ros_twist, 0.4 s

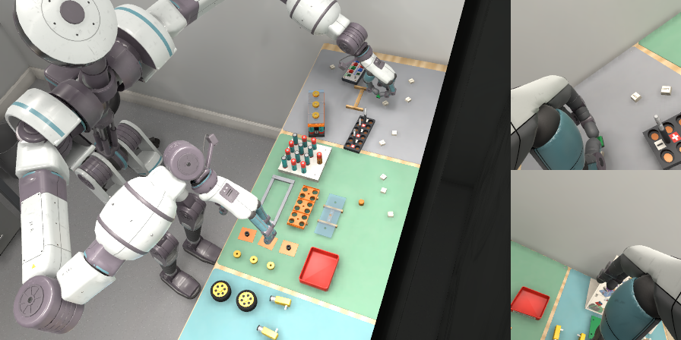R 628 -121 408, 0 0 -100, 100 0 0, 119, tips 21 -14 152, 30 130 154, 6 130 155. L 630 689 80, 0 1 -100, -99 -13 0, 0, tips 24 -47 133, 28 -68 135, 9 -56 79. Base. Camera 1128 -562 1558, -40 42 -82, 83 54 -14

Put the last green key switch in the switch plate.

right_twist: {linear: {x: 0.000, y: 0.000, z: 0.000}, angular: {x: 0.00, y: 0.00, z: 0.00}}
right_gripper: {position: 0.119}
right_thumb: {thumb_x: 0.000, thumb_y: 0.000, thumb_z: 0.000}
right_index: {index_x: 0.000, index_y: 0.000, index_z: 0.000}
right_middle: {middle_x: 0.000, middle_y: 0.000, middle_z: 0.000}
left_twist: {linear: {x: -0.207, y: 0.114, z: 0.000}, angular: {x: -0.02, y: 0.00, z: 0.02}}
left_gripper: {position: 0.000}
left_thumb: {thumb_x: -0.002, thumb_y: 0.003, thumb_z: 0.002}
left_index: {index_x: -0.003, index_y: -0.005, index_z: 0.003}
left_middle: {middle_x: 0.000, middle_y: 0.003, middle_z: 0.003}
cmd_vel: {linear: {x: 0.000, y: 0.000}, angular: {z: 0.000}}
